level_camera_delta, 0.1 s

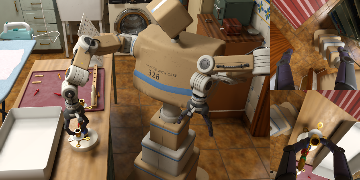R -275 910 954, 1 100 1, -88 1 -48, 24, tips 0 -20 146, 0 20 146. L 247 854 912, 0 100 0, -85 0 53, 126, tips 0 75 146, 0 -74 147. Base. Camera 1894, -1 58 81, 100 1 0

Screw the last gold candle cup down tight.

R500500499500505500501t500498500i500502500 L500500500500500500500
